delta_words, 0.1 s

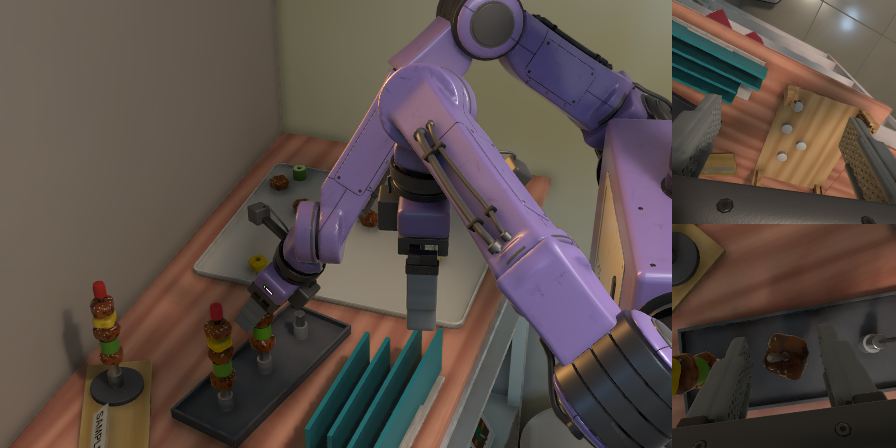R -135 968 1226, -45 84 30, 55 0 83, 52. L 73 687 903, 0 100 0, -11 0 -99, 94. Base. Camera 1089, -1 56 83, 100 3 0

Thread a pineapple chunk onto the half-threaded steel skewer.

R right 2 up 43 near 1 cw 1 L right 0 B500500500
